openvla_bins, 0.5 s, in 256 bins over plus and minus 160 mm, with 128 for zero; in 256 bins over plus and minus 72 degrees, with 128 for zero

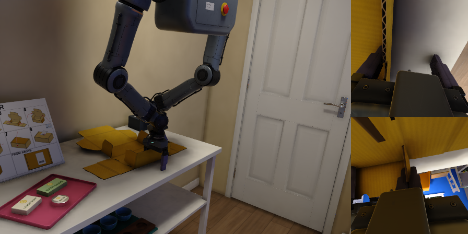R -51 139 1593, 41 90 -16, 63 -15 76, 6. L -95 213 1455, -10 96 27, 77 24 -59, 94. Base. Camera 610, 9 -96 -26

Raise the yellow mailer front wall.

128 128 128 127 128 128 0 121 109 130 128 127 128 146 128 128 128
